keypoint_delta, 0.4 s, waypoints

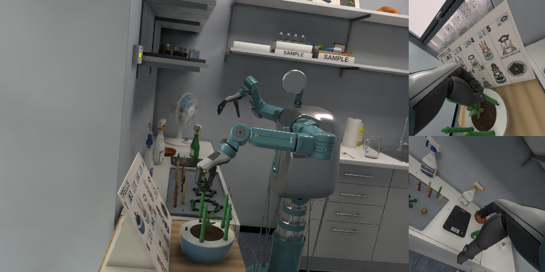R 180 259 1995, 0 100 0, -100 0 9, 96, tips 15 -12 123, 21 106 124, 4 106 125. L 50 410 1104, -2 100 2, 85 1 53, 3, tips 14 -37 125, 22 -56 125, 4 -54 123. Base. Camera 607, 2 20 98, 99 -12 0

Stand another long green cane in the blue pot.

R500500500 L501503497495500497503500501t500491497i500505498m501504498 B500500500
